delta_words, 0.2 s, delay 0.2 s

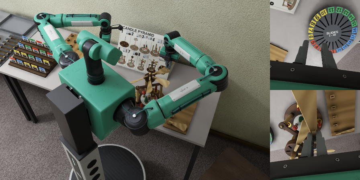R 190 1159 1137, -2 100 -4, 89 0 -47, 7. L -185 1197 1361, 0 100 0, -4 0 -100, 28. Base. Camera 1473, -1 77 64, 100 1 0

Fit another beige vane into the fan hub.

R left 28 up 12 near 8 ccw 18 close 7 L right 0 B500500500
